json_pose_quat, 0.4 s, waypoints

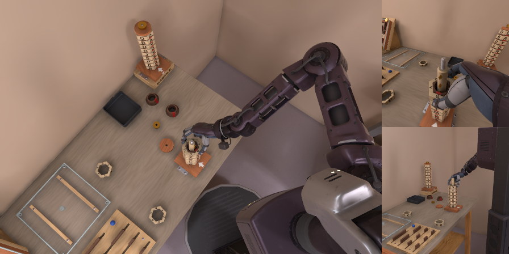R 359 84 192, -29 50 -81, 86 51 1, 55, tips 13 6 105, 20 74 106, 6 74 106, -9 36 47, -18 35 43. Base. Camera 150 176 1083, 29 -12 -95, -38 -92 0
{"arm": {"position": [0.359, 0.084, 0.192], "rotation": [0.264, -0.471, -0.828, -0.154], "gripper": 0.055, "thumb": [0.013, 0.006, 0.105], "index": [0.020, 0.074, 0.106], "middle": [0.006, 0.074, 0.106], "ring": [-0.009, 0.036, 0.047], "little": [-0.018, 0.035, 0.043]}, "base": [0.000, 0.000, 0.000]}

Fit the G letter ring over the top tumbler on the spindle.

{"arm": {"rotation": [0.262, -0.473, -0.828, -0.149], "gripper": 0.069, "thumb": [0.013, -0.002, 0.105], "index": [0.020, 0.080, 0.106], "middle": [0.006, 0.080, 0.106], "ring": [-0.009, 0.035, 0.050], "little": [-0.018, 0.034, 0.046]}}
